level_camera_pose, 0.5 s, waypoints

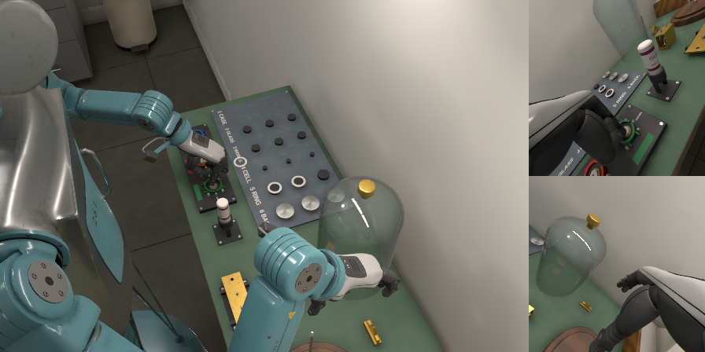R 105 737 355, 0 100 0, 94 0 33, 96, tips 15 -12 123, 21 106 124, 4 106 125. L -155 927 746, 1 100 -10, -100 1 1, 0, tips 21 -44 80, 18 -45 124, 6 -44 74. Base. Camera 955, -3 77 63, 100 4 0
R526684339500600500594500533096t500500500i500500500m500500500 L461732436501600490400501501000t500500500i500500500m500500500 B500500500

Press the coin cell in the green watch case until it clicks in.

R527684339 L459728443500599490400501501000t500500501i499496501 B500501500
